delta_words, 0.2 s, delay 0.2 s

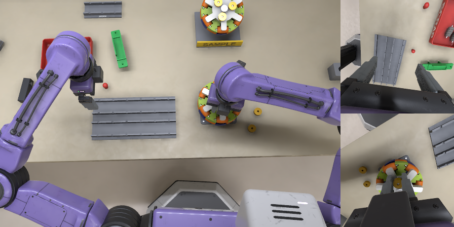R 152 867 274, 0 100 0, -97 0 24, 24. L -216 786 305, 0 100 0, -3 0 100, 94. Base. Camera 963, 0 96 29, 100 0 0

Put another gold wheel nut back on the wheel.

R left 6 away 5 cw 47 close 3 L right 0 B500500500
